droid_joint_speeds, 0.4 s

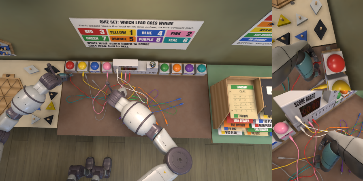R joints 95 59 -91 109 65 -69 124, 689 -246 90, 1 57 -82, 42 -75 -52, 10, tips 24 37 133, 26 80 136, 9 55 93. L joints 70 29 -56 88 42 -84 158, 834 87 42, 46 -58 -67, 10 -72 69, 0, tips 22 -41 133, 28 -65 136, 9 -56 78. Torso joints 492. Base. Camera 469 -406 1236, 22 0 -98, 3 -100 1

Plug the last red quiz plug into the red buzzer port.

[0.00, 0.00, 0.00, 0.00, 0.00, 0.00, 0.00, 0.91, 0.000, 0.000, 0.000, 0.000, 0.000, 0.000, 0.000, 0.000, 0.000, 0.03, -0.01, -0.02, -0.05, 0.02, 0.02, -0.01, 1.00, 0.000, 0.000, 0.000, 0.000, 0.000, 0.000, 0.000, 0.000, 0.000, -0.001, 0.000, 0.000, 0.000]
